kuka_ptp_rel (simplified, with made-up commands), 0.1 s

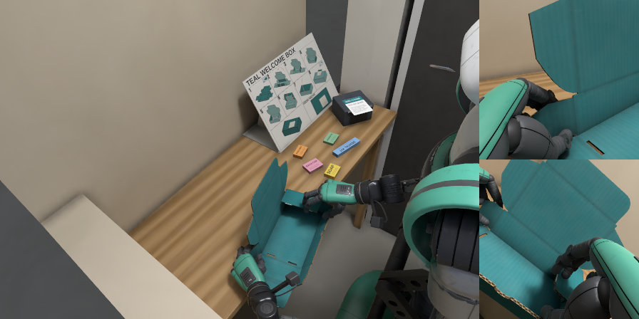R joints -16 18 -46 124 -42 -47 46, 341 21 70, 43 13 -89, 86 25 45, 43, tips 16 19 124, 24 76 126, 6 79 125, -10 40 66, -21 39 59. L joints -9 13 12 91 90 -50 -51, 442 209 16, 26 -67 -69, -88 12 -45, 8, tips 19 -39 122, 24 -64 126, 6 -62 125, -9 -41 64, -22 -40 59. Torso joints 330. Base. Camera 108 590 910, 47 -54 -70, -82 -55 -13

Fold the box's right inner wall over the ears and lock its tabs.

R: GRIP(50.8)
L: GRIP(16.1)
